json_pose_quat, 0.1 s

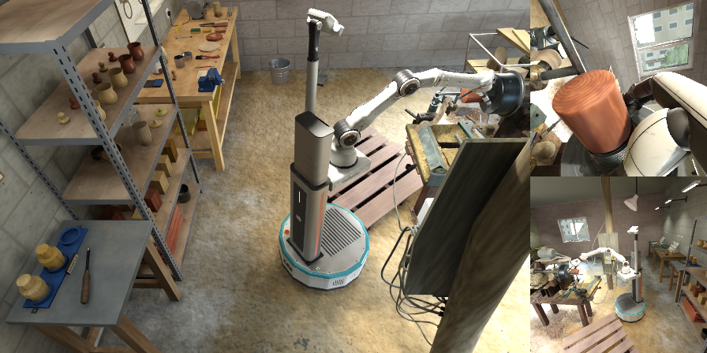R 901 -213 326, 63 -26 -73, 58 78 22, 118, tips 21 -3 176, 34 136 178, 9 136 178, -14 57 94, -30 55 84. Base. Camera -962 -908 1387, 34 60 -72, 84 -55 -5
{"arm": {"position": [0.901, -0.213, 0.326], "rotation": [0.367, 0.329, 0.870, -0.011], "gripper": 0.118, "thumb": [0.021, -0.003, 0.176], "index": [0.034, 0.136, 0.178], "middle": [0.009, 0.136, 0.178], "ring": [-0.014, 0.057, 0.094], "little": [-0.030, 0.055, 0.084]}, "base": [0.000, 0.000, 0.000]}

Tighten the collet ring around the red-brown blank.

{"arm": {"position": [0.914, -0.214, 0.320], "rotation": [0.352, 0.322, 0.879, -0.022], "gripper": 0.119}, "base": [0.000, 0.000, 0.001]}
